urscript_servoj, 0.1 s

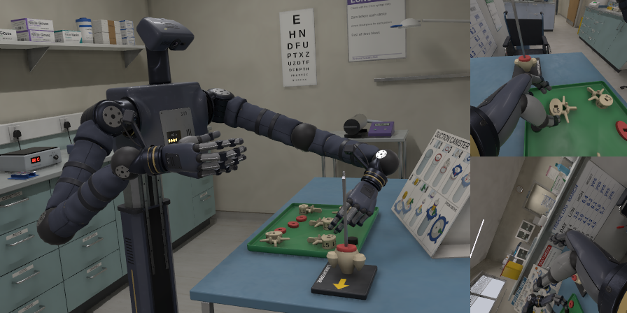R joints 16 40 2 115 -105 33 -101, 578 -236 354, 36 92 17, 93 -35 -9, 96, tips 15 -12 123, 21 106 124, 4 106 125, -13 107 122, -28 104 102. L joints 67 22 -64 37 115 -84 -43, 599 130 72, -54 -30 -79, -48 88 0, 61, tips 15 -9 125, 23 -85 126, 6 -85 125, -10 -40 66, -21 -39 60. Torso joints 741. Camera 1306 -936 492, -70 69 -17, 71 70 -7
servoj([0.2744, 0.7062, 0.0424, 2.0084, -1.8327, 0.5804, -1.7621]) # right
rq_move(0) # right
set_thumb([0.015, -0.012, 0.123]) # right
set_index([0.021, 0.106, 0.124]) # right
set_middle([0.004, 0.106, 0.125]) # right
set_ring([-0.013, 0.107, 0.122]) # right
set_little([-0.028, 0.104, 0.102]) # right
servoj([1.1649, 0.3768, -1.1194, 0.6378, 2.0142, -1.4723, -0.7472]) # left
rq_move(93) # left
set_thumb([0.015, -0.009, 0.125]) # left
set_index([0.023, -0.085, 0.126]) # left
set_middle([0.006, -0.085, 0.125]) # left
set_ring([-0.010, -0.040, 0.066]) # left
set_little([-0.021, -0.039, 0.060]) # left
set_torso([0.741])

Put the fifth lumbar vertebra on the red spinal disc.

servoj([0.2745, 0.7063, 0.0424, 2.0091, -1.8337, 0.5806, -1.7611]) # right
servoj([1.1513, 0.3857, -1.1192, 0.6676, 2.0112, -1.4567, -0.7355]) # left
rq_move(94) # left
set_thumb([0.015, -0.008, 0.125]) # left
set_index([0.024, -0.085, 0.126]) # left
